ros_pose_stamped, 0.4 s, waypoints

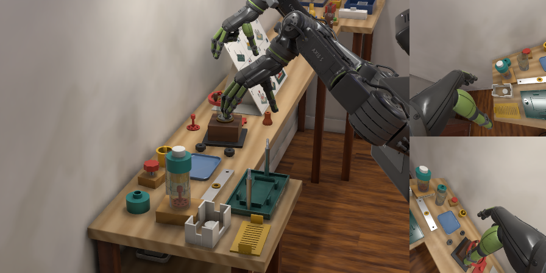R 448 -369 341, 0 0 -100, 100 0 0, 96, tips 15 -12 123, 23 106 124, 6 106 125, -10 41 66, -21 39 60. L 489 62 347, 0 0 -100, -100 0 0, 96, tips 15 12 123, 21 -106 124, 4 -106 125, -13 -107 122, -28 -104 102. Base. Camera 783 1519 978, -11 -90 -43, -99 13 -1
right_pose: {position: {x: 0.4479, y: -0.3694, z: 0.3415}, orientation: {x: -0.708, y: -0.706, z: -0.001, w: 0.002}}
right_gripper: {position: 0.0960}
right_thumb: {thumb_x: 0.0150, thumb_y: -0.0123, thumb_z: 0.1230}
right_index: {index_x: 0.0232, index_y: 0.1055, index_z: 0.1243}
right_middle: {middle_x: 0.0061, middle_y: 0.1063, middle_z: 0.1253}
right_ring: {ring_x: -0.0097, ring_y: 0.0405, ring_z: 0.0665}
right_little: {little_x: -0.0215, little_y: 0.0389, little_z: 0.0596}
left_pose: {position: {x: 0.4888, y: 0.0622, z: 0.3466}, orientation: {x: -0.707, y: 0.707, z: 0.001, w: 0.001}}
left_gripper: {position: 0.0960}
left_thumb: {thumb_x: 0.0151, thumb_y: 0.0120, thumb_z: 0.1231}
left_index: {index_x: 0.0211, index_y: -0.1056, index_z: 0.1242}
left_middle: {middle_x: 0.0040, middle_y: -0.1062, middle_z: 0.1253}
left_ring: {ring_x: -0.0125, ring_y: -0.1069, ring_z: 0.1215}
left_little: {little_x: -0.0281, little_y: -0.1044, little_z: 0.1022}
base: {forward: 0.0000, left: 0.0000, turn_left: 0.000}

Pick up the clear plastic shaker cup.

right_pose: {position: {x: 0.4490, y: -0.3674, z: 0.3417}, orientation: {x: -0.708, y: -0.707, z: 0.000, w: 0.001}}
right_thumb: {thumb_x: 0.0149, thumb_y: -0.0120, thumb_z: 0.1231}
right_index: {index_x: 0.0226, index_y: 0.1056, index_z: 0.1243}
right_middle: {middle_x: 0.0054, middle_y: 0.1063, middle_z: 0.1253}
right_ring: {ring_x: -0.0097, ring_y: 0.0407, ring_z: 0.0665}
right_little: {little_x: -0.0205, little_y: 0.0385, little_z: 0.0601}
left_pose: {position: {x: 0.4900, y: 0.0641, z: 0.3459}, orientation: {x: -0.707, y: 0.707, z: 0.001, w: -0.001}}
base: {forward: -0.0135, left: -0.0307, turn_left: 0.054}
